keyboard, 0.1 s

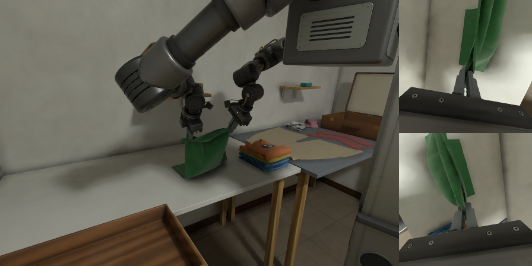R 147 270 945, -36 86 37, -41 -50 76, 6. L -41 269 840, -11 86 50, 41 50 -76, 6. Base. Camera 1234, 0 29 96, 100 0 0

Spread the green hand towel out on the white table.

R> f11 x1 L> f10
